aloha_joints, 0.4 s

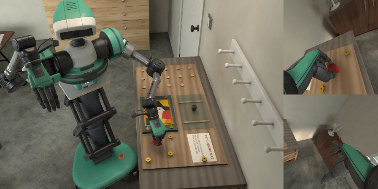R joints 123 44 -66 68 -102 107 -159, 507 -306 592, 0 0 -100, 100 0 0, 96, tips 15 -12 123, 21 106 124, 4 106 125, -13 107 122, -28 104 102. L joints 54 39 -60 94 37 -67 44, 569 142 83, -1 0 -100, -99 10 1, 17, tips 14 -24 125, 15 -68 126, 7 -45 62, -10 -41 56, -22 -42 51. Torso joints 342. Base. Camera 1401 -438 1319, -64 39 -66, 54 84 -4
[0.935, 0.677, -1.044, 1.635, 0.639, -1.174, 0.761, 0.18, 0.014, -0.024, 0.125, 0.015, -0.068, 0.126, 0.007, -0.045, 0.062, -0.010, -0.041, 0.056, -0.022, -0.042, 0.051, 2.149, 0.769, -1.149, 1.179, -1.783, 1.862, -2.780, 1.00, 0.015, -0.012, 0.123, 0.021, 0.106, 0.124, 0.004, 0.106, 0.125, -0.013, 0.107, 0.122, -0.028, 0.104, 0.102, 0.342, 0.000, 0.000, 0.000]

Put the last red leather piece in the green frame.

[0.941, 0.821, -1.052, 1.688, 0.921, -1.018, 0.373, 0.02, 0.016, -0.041, 0.121, 0.017, -0.053, 0.122, 0.007, -0.045, 0.062, -0.011, -0.043, 0.056, -0.022, -0.042, 0.051, 2.150, 0.769, -1.148, 1.178, -1.783, 1.862, -2.781, 1.00, 0.015, -0.012, 0.123, 0.021, 0.106, 0.124, 0.004, 0.106, 0.125, -0.013, 0.107, 0.122, -0.028, 0.104, 0.102, 0.342, 0.000, 0.000, 0.000]
